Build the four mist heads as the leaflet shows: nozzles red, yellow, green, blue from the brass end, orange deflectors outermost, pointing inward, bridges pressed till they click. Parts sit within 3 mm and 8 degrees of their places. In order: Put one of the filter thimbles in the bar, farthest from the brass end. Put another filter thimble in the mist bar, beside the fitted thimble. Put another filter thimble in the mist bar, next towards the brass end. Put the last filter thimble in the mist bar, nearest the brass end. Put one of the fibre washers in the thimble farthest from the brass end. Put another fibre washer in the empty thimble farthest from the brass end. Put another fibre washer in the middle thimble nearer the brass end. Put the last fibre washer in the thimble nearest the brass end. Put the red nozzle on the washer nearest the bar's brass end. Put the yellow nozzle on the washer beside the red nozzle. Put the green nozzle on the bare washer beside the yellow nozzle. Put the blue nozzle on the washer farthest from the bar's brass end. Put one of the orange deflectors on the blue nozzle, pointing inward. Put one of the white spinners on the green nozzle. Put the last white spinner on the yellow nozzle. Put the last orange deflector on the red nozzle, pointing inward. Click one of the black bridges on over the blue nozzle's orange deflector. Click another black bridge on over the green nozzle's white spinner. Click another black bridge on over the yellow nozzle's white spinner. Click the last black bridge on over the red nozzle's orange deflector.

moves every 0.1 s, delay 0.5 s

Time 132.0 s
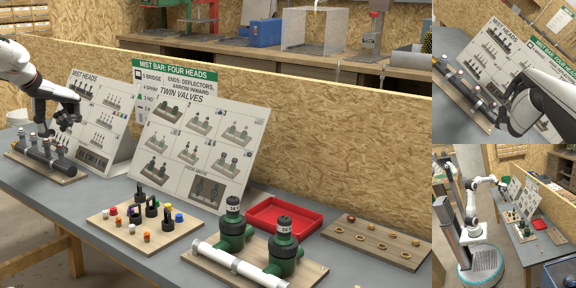C520 R387607567502600506552494586010t524544654i525589657m509562605r486557594l470556584e390524432

R549495471498510499500
R547495473499510499500
R549495472499511499500
R548495473499510499500
R549496475499510499500
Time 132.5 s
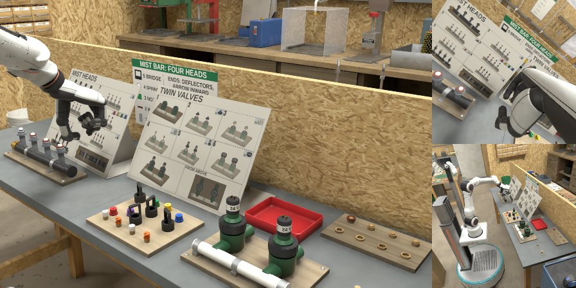C520 R412604550502600505567495574010t524544654i525589657m509562605r486557594l470556584e394520417

R551496475499510499500
R551496476499510499500
R551497476500510499500
R551497478500510498500
R551497479499510498500
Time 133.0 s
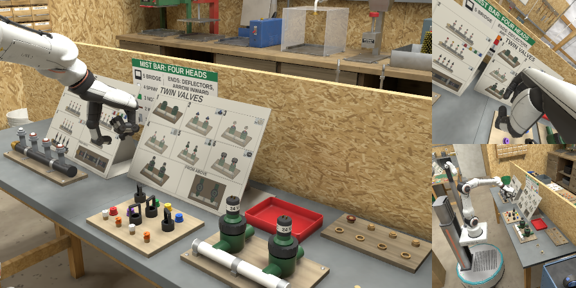C520 R438602535503600504579496561010t524544654i525589657m509562605r486557594l470556584e396519408

R552498479499511499500
R553499480500511499500
R552500481500510498500
R553500482499510498500
R554500483499510499500
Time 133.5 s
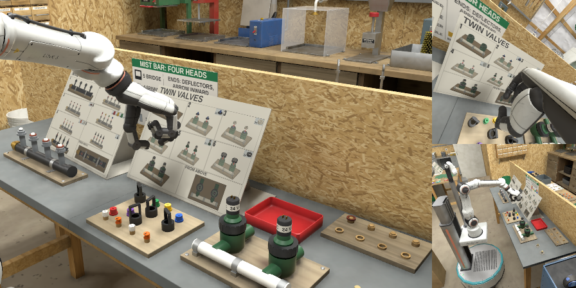C520 R465600522503600503589496546010t524544654i525589657m509562605r486557594l470556584e396519407

R553501485500510499500
R554502485500510498500
R554503486500510498500
R555503486500510498500
R553504487500510498500
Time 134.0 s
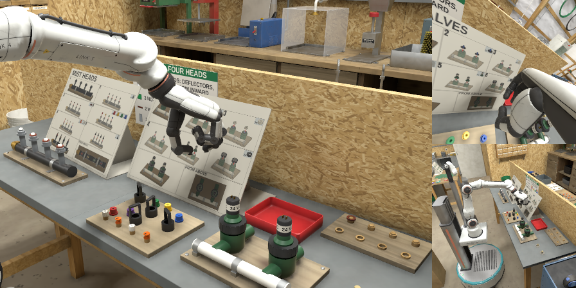C520 R493601512503600502596497528010t524544654i525589657m509562605r486557594l470556584e402520413

R554505489500510498500
R554507490500510498500
R554509491500510498500
R553510492500510498500
R553512493500509498500
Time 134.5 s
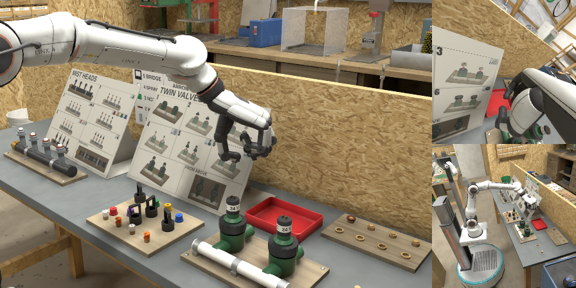C520 R522603504503600501599497510010t524544654i525589657m509562605r486557594l470556584e415524423

R552515495500508499500
R551518496500508499500
R550523497500506498500
R545528498500504498500
R538533500500503498500
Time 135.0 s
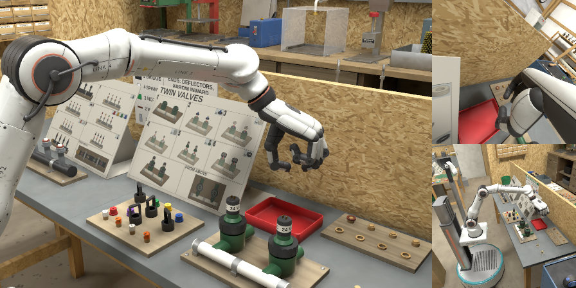C520 R552608499504600500600496491010t524544654i525589657m509562605r486557594l470556584e434534433

R527532501
R515527501
R507518501
R502511501
R500506500
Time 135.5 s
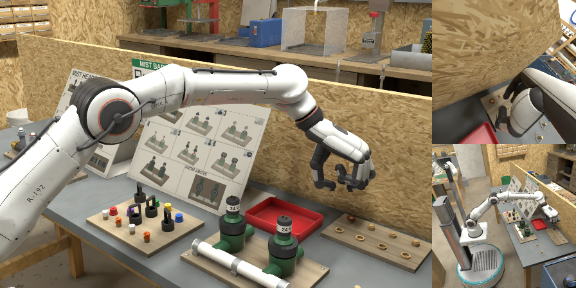C520 R577622497503600499598497481010t524544654i525589657m509562605r486557594l470556584e455555442

hold
hold
hold
hold
hold
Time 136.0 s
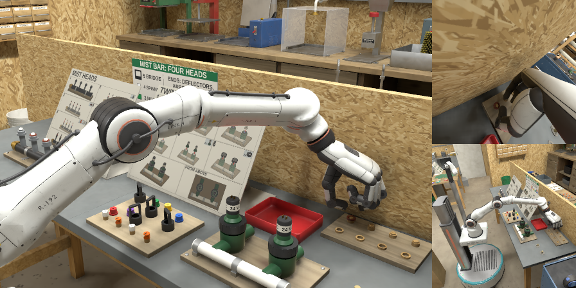C520 R581632497504600499598495481010t524544654i525589657m509562605r486557594l470556584e458560443

R499499500
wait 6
R499505501
R500511503
R500513503
R500509501
R499506499
R499504499
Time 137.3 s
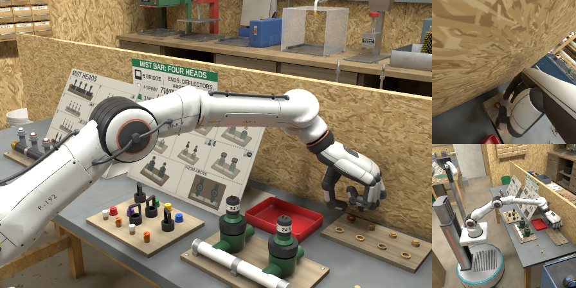C520 R581632497505600500598495481010t524544654i525589657m509562605r486557594l470556584e458560443

R499502499
hold
hold
Rt500503500i500497500
Rt500505500i500495500
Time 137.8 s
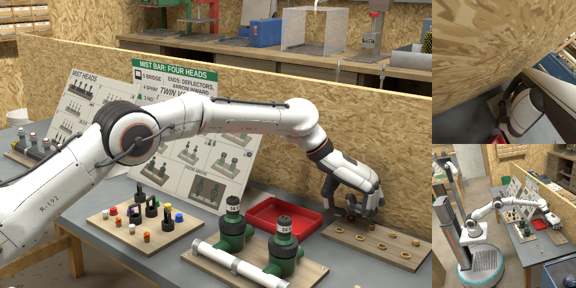C520 R581638498505600499598495481010t524544654i525589657m509562605r486557594l470556584e459562444

hold
Rt500503500i500495500
Rt500498500i500499499
Rt500500499i500498498m500500497r500501497l500500498
Rm500500496r500500496l500500497
Rt500502499i500497499m500500495r500500496l501500496
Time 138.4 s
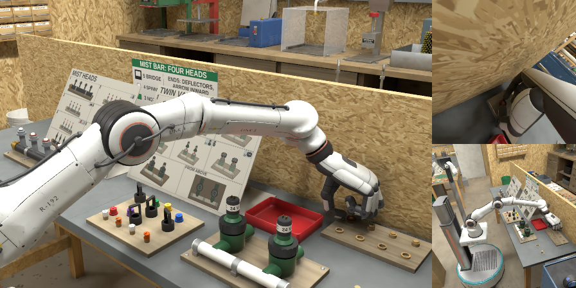C520 R581638498505600499598495481005t524548654i525586657m509562605r486557594l470556584e459562444

Rm500500496r500500496l501501497
Ri500498500m500500496l501501497
Rr500501497l500501498
R500498500r500501498
R500494500m500500499
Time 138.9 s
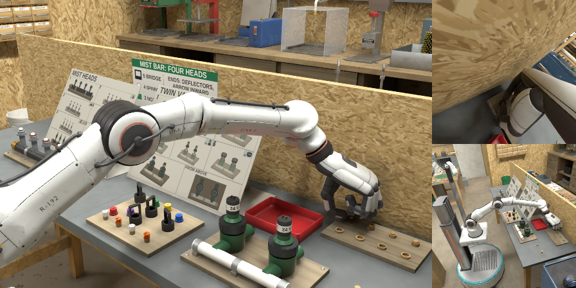C520 R581638498505600499598495481005t524548654i525584656m509562601r486557590l470556581e459562444

R497489499
R489480495
R479474492500499500500
R467471490500497500500
R457472489500495500500
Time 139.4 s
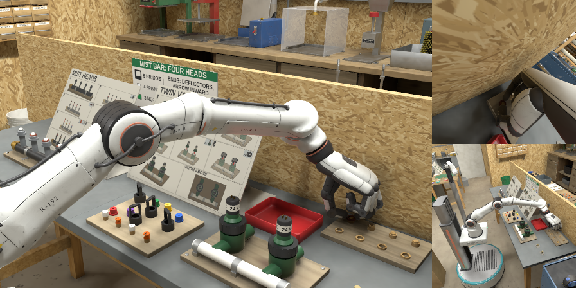C520 R582638498505600499598495481004t524548654i525584656m509562597r486558587l470557578e459562444

R451473491500492500500
R450476494499489501500
R449479497499488502500i500498499
R449482498500488502500
R448484501500488502500
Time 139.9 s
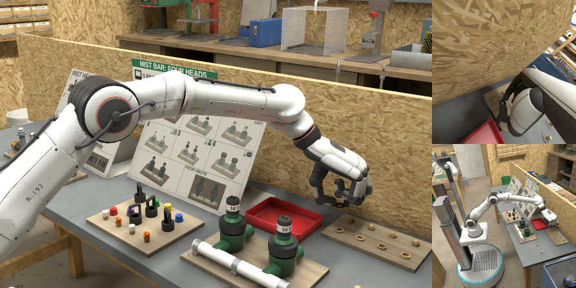C520 R568625495506600500599494485004t524548654i525584656m509562597r486558586l470557578e446544437

R448484502500488501500
R447486504499488501500
R446487505499488502500
R447489508500488502500
R447490509500488502500
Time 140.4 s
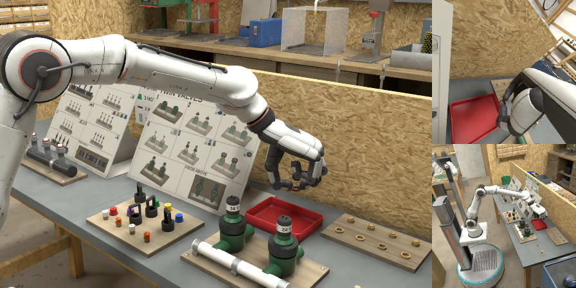C520 R540614494506600501600494507004t524548654i525583656m509562597r486558586l470557578e424527425

R447491510500488502500
R447492511500488502500
R448493513500488502500
R448494515500487502500
R447495516500487502500
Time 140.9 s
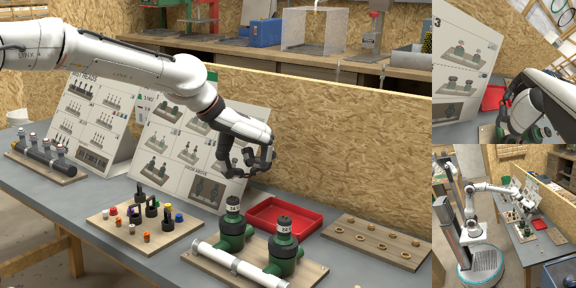C520 R512608498506600502596493529004t524548654i525583656m509562597r486558586l470557578e405520413

R448496517500488502500
R448497518500488502500
R449498520500487502500
R450499521500487502500
R450501522500488502500
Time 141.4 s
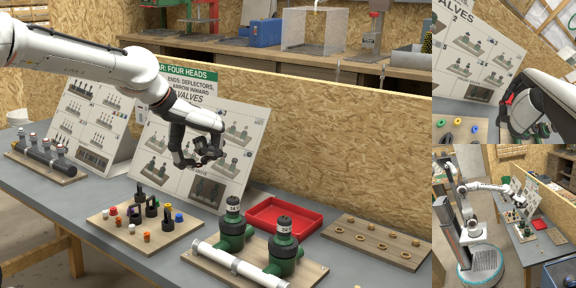C520 R483604505506600503587494550004t524548654i525583656m509562597r486558586l470557578e394519401

R450503523500489502500
R452505524500491501500
R455508524500493501500
R461510523501496502500
R472512517501498502500
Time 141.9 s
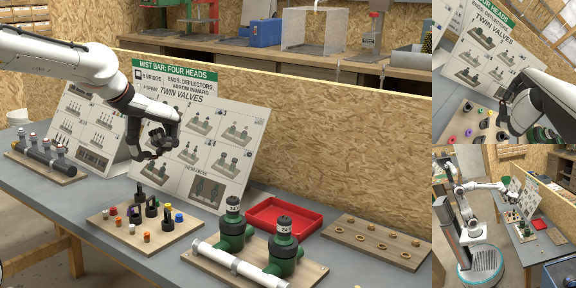C520 R456604517505600503573494568004t524548654i525583656m509562597r486558586l470557578e392519396

R484512510
R493508504
hold
hold
hold
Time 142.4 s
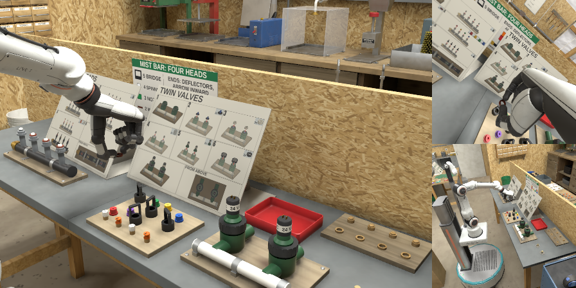C520 R434609529504600504566495575004t524548654i525583656m509562597r486558586l470557578e394519400

hold
hold
R502499499
hold
hold
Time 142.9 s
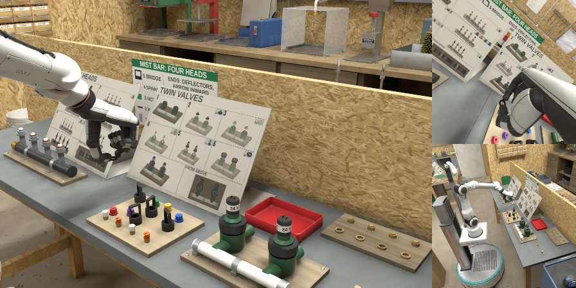C520 R432611530503600504566495575004t524548654i525583656m509562597r486558586l470557578e394519401

hold
B500502500
B499507500
B497515500
B496524500
B494532500
B493539500
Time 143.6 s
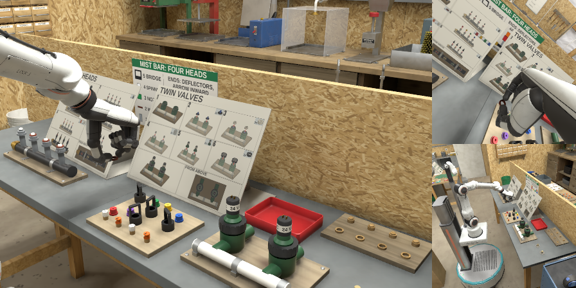C520 R433611530503600504566495575004t524548654i525583656m509562597r486558586l470557578e394519402

B492545500
B491552500
B490557500
B490561500
B489565500
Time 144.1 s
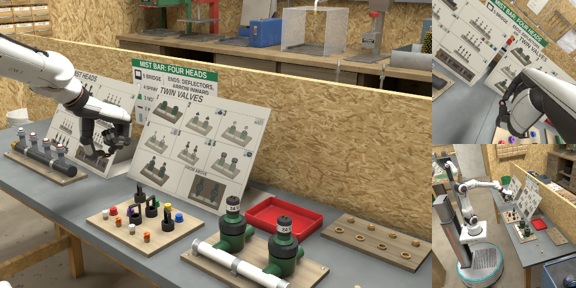C520 R423611538503600504566495575004t524548654i525583656m509562597r486558586l470557578e383519411

B489567500
B488568499
B488570499
B488570500
B488567500
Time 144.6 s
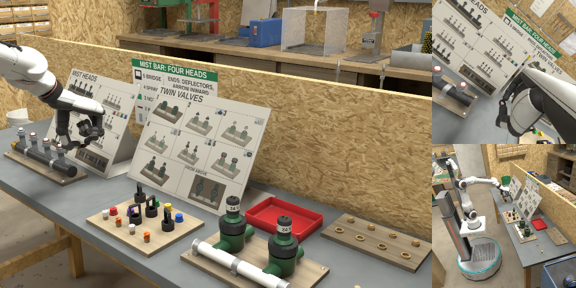C520 R400611558503600504566495575004t524548654i525583656m509562597r486558586l470557578e359519432

B488565500
B489561500
B490558500
B491552500
B492545500
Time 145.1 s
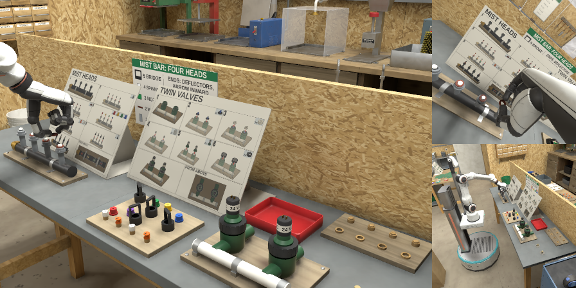C520 R372611583503600504566495575004t524548654i525583656m509562597r486558586l470557578e330519457

B493540500
B495532500
B496525500
B497517500
B499508500
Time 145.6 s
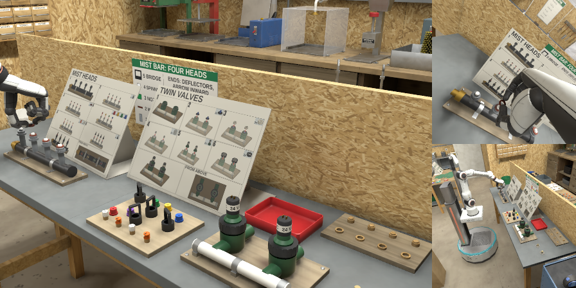C520 R349611602503600504566495575004t524548654i525583656m509562597r486558586l470557578e311519474

hold
hold
hold
hold
hold
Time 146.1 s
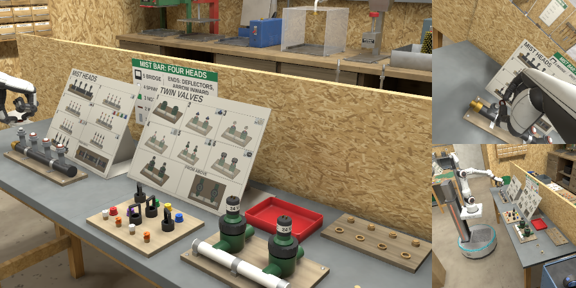C520 R337611614503600504566495575004t524548654i525583656m509562597r486558586l470557578e298519485

hold
hold
hold
hold
hold
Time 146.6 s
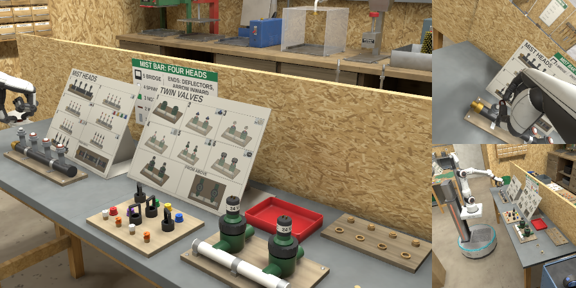C520 R337611614503600504566495575004t524548654i525583656m509562597r486558586l470557578e298519485

R501507498
R501515498
R501515499
R501510499
R500508499
R500506499
R500502499
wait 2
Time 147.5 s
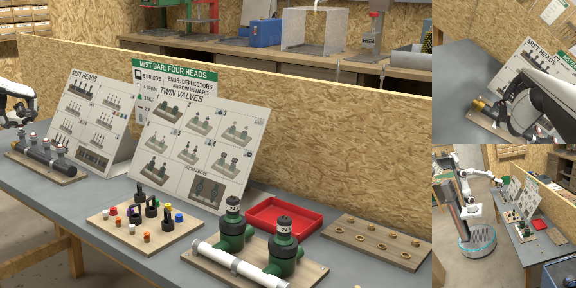C520 R337616613503600504566495575004t524548654i525583656m509562597r486558586l470557578e299519487

Rt500501500
Ri500499500
Rt500499500i500501500
Rt500498500i500502500
Rt500497500i500503500
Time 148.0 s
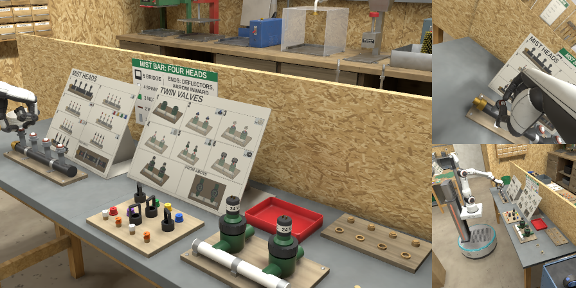C520 R337619613503600504566495575004t524548654i525583656m509562597r486558586l470557578e299519488

Ri499504500m500500503r500500503l500500502
Rl500498503
Rm500501505l501498504
Rm500500503r499500503l501499503
Rm500500503l501500503
